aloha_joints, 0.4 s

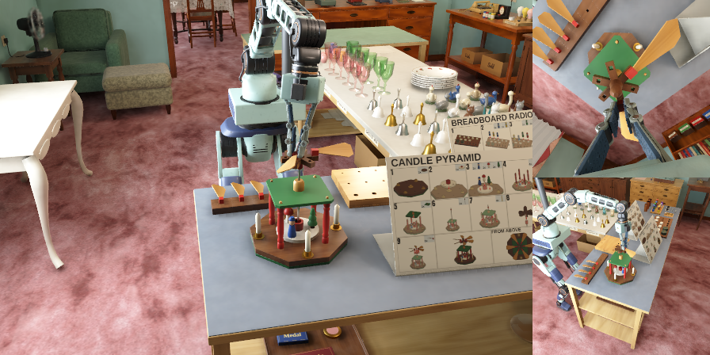R joints 0 47 4 50 -11 74 -146, 711 -15 297, 15 -13 -98, 48 88 -4, 13. Torso joints 358. Base. Camera 1824 -276 794, -88 14 -45, 17 99 -2
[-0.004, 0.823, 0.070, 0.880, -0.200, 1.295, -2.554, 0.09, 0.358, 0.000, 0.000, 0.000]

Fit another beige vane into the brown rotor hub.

[-0.003, 0.826, 0.070, 0.906, -0.201, 1.266, -2.549, 0.05, 0.358, 0.000, 0.000, 0.000]
